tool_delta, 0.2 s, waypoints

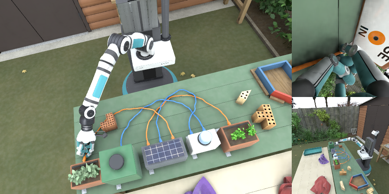R -435 1016 204, -16 64 -75, -68 -62 -38, 30, tips 0 30 96, 8 -3 148, 16 22 108, -8 10 149, 16 4 113. Base. Camera 1028, -9 88 47, 100 10 0

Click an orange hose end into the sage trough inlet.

R499500499501500500485t500498504i491502495m500501500r504492496l503502494 B500500500
